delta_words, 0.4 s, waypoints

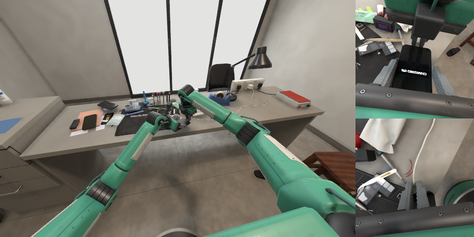R 72 507 618, 13 98 13, 68 0 -73, 8. L 12 496 562, 58 59 56, 70 0 -72, 71. Camera 566, 0 63 77, 100 0 0

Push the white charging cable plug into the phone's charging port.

R right 6 down 1 away 5 tipnear 1 tipleft 1 close 8 L right 4 down 1 away 3 tipaway 0 close 16
